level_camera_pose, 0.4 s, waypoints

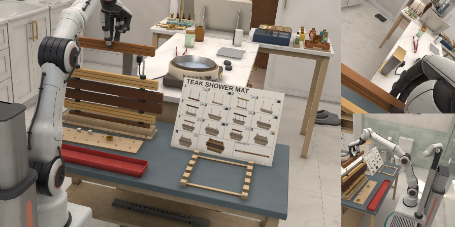R -213 461 1714, 0 100 0, 26 0 96, 12, tips 22 51 176, 34 83 178, 9 84 177, -14 61 80, -31 59 72. Base. Camera 856, 3 41 91, 100 -7 0
R447615678500600500526500596012t500500500i500500500m500500500r500500500l500500500 B500500500

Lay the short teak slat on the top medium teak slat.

R446616678500600501526499597000t504532486i496483493m499484492r500500499l501500500
